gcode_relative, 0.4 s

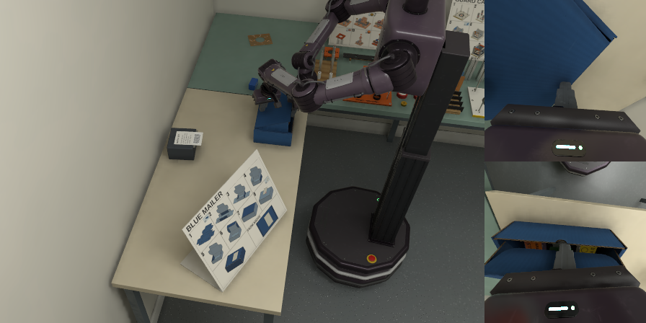R 423 -45 906, 22 2 -98, -28 96 -4, 0. L 553 -25 924, 21 -16 -97, 81 58 8, 0. Base. Camera 217 1504 2382, 18 -63 -76, -96 -27 0

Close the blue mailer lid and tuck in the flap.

T1 G91 G1 X-3.3 Y-0.3 Z10.7 A0.2 B-2.0 C0.0 S0.0
T2 G91 G1 X-0.1 Y0.2 Z-2.5 A0.0 B0.0 C0.0 S5.0
